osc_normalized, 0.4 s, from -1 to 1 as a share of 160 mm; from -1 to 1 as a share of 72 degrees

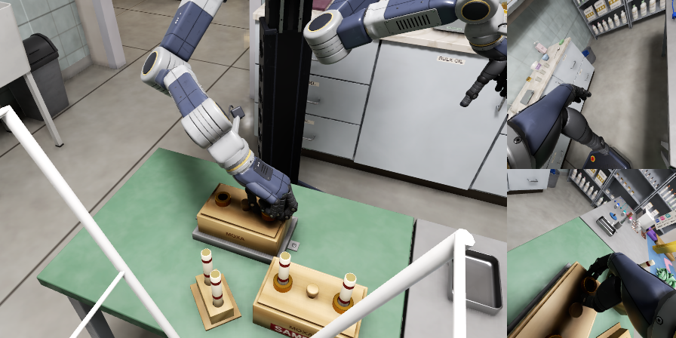R 557 -171 93, 0 0 -100, 35 94 0, 36, tips 15 21 124, 24 73 125, 7 72 125, -10 40 66, -21 39 60. L 448 315 255, 4 -2 -100, 20 -98 3, 96, tips 15 12 123, 21 -106 124, 4 -106 125, -13 -107 122, -28 -104 102. Base. Camera 1086 -282 682, -74 11 -66, 14 99 1

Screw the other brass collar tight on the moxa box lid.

[0.003, 0.002, 0.004, 0.004, -0.003, 0.066, 0.49, 0.001, 0.018, 0.000, 0.000, -0.033, 0.000, -0.006, 0.002, 0.001, 0.000, 0.000, 0.000, 0.000, 0.000, 0.000, -0.001, 0.002, 0.000, 0.000, 0.000, 0.000, -1.00, 0.000, 0.000, 0.000, 0.000, 0.000, 0.000, 0.000, 0.000, 0.000, 0.000, 0.000, 0.000, 0.000, 0.000, 0.000, 0.000, 0.000, 0.000]
